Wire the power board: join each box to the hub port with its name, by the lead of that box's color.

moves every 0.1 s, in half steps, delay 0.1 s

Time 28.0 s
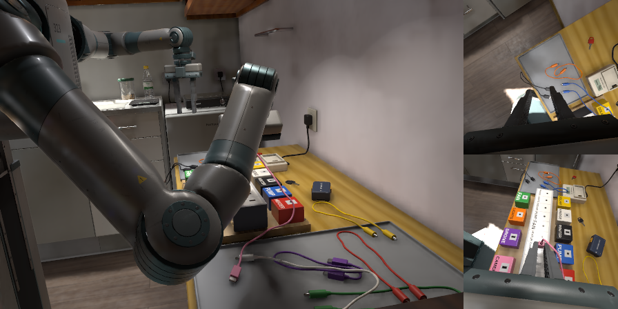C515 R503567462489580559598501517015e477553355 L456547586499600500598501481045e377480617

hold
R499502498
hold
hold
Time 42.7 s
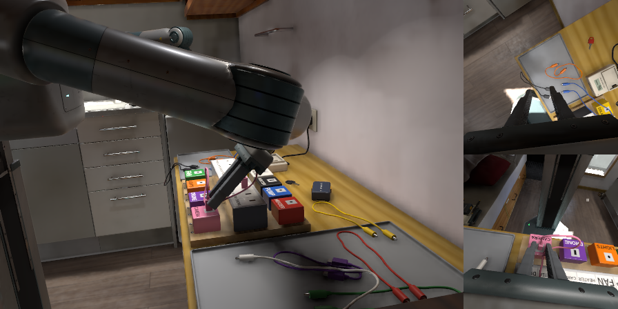C515 R482579443432572490484498599024e507514369 L456547586499600500598501481045e377480617

R552432506
R557420506497504499500e518448519
R550410505487516498500e519440516
R536404502476530498500e517430506
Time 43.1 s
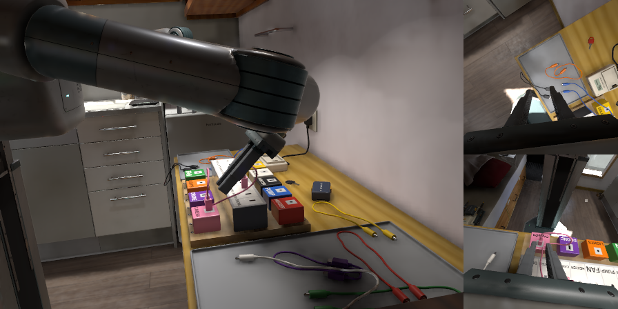C515 R490569445431572491485499599024e508509371 L456547586499600500598501481045e377480617

R519404500464542498500
R508408498457548498500
R502420492454552497500
R501436486452552498500
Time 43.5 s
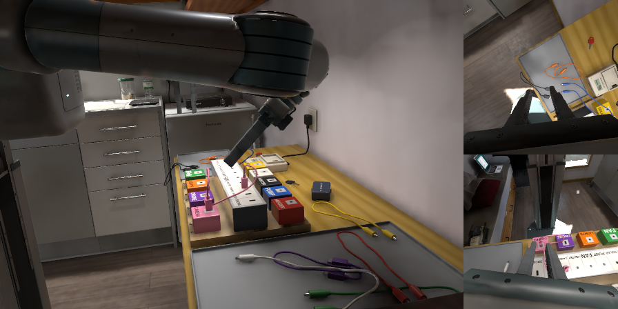C515 R494552445431572492512522597024e511495370 L456547586499600500598501481045e377480617

R502458473452554498500
R505478465452554498500e498462473
R507494456452554498500e495470468
R507504454452552498500e493470465
